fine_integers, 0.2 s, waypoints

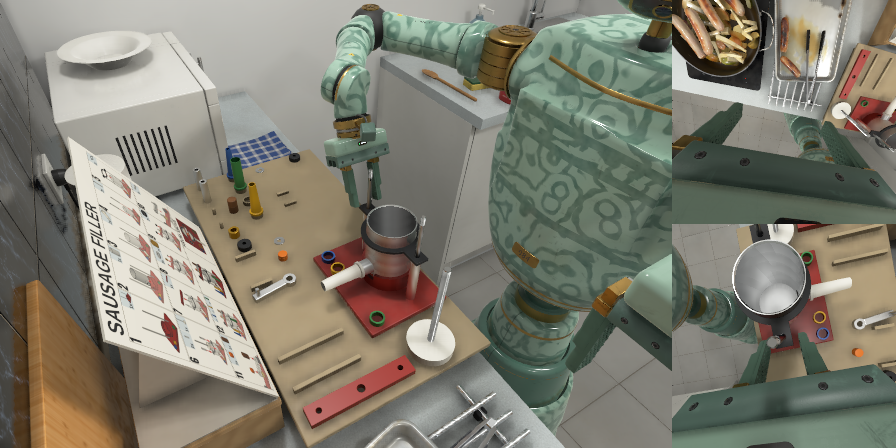R 376 -216 204, 2 42 -91, 100 2 4, 40. L 477 325 412, 0 0 -100, 0 -100 0, 110. Base. Camera 741 336 730, -35 -65 -67, -88 48 -1
37622,-21632,20360,-19686,-20224,-4681,4012,47698,32455,41219,31412,13,-12,11000,0,0,0

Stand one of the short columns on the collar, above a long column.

38721,-23986,21315,-20948,-19262,-4376,4012,47657,32443,41239,31414,13,1,11000,2,14,2
